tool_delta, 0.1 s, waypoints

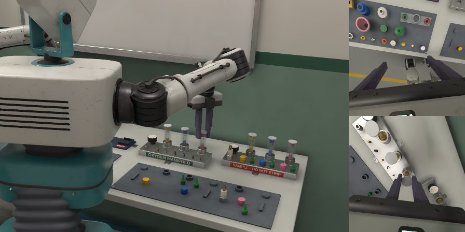R 127 568 1368, 0 100 0, 89 0 46, 31. L -405 427 1228, 0 100 0, 100 0 -9, 128. Base. Camera 1435, 1 34 94, 100 -3 0

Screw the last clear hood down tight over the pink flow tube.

R500500500500500505494 L500500500 B500500500
